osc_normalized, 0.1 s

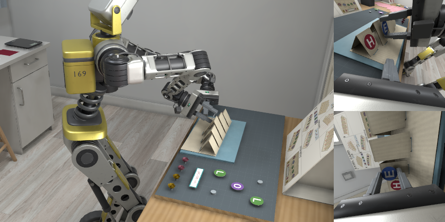R 463 -77 82, 75 -53 -39, -35 18 -92, 41. L 477 30 40, -33 -83 -44, -93 37 -2, 0. Base. Camera -120 -1441 817, 24 86 -44, 97 -26 3

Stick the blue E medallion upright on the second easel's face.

[0.000, 0.000, 0.000, 0.000, 0.000, 0.000, 0.35, 0.000, 0.000, 0.000, 0.000, 0.000, 0.000, 1.00, 0.000, 0.000, 0.000]
